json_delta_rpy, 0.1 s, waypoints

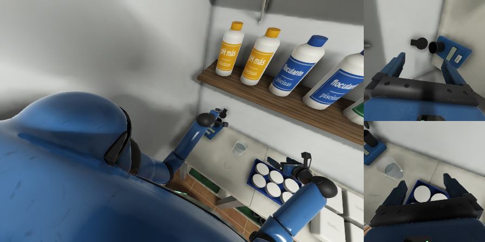R 608 -260 166, 61 37 -70, 55 -83 5, 94. L 629 154 229, 78 -6 -63, -63 4 -78, 94. Camera 91 43 843, 50 36 -79, 58 -81 0

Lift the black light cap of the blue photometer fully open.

{"right": {"position": {"x": 0.0, "y": 0.1, "z": 0.2}}, "left": {"position": {"x": -9.4, "y": 1.6, "z": 4.8}, "rotation": {"roll": 0.0, "pitch": 0.1, "yaw": 0.0}}}
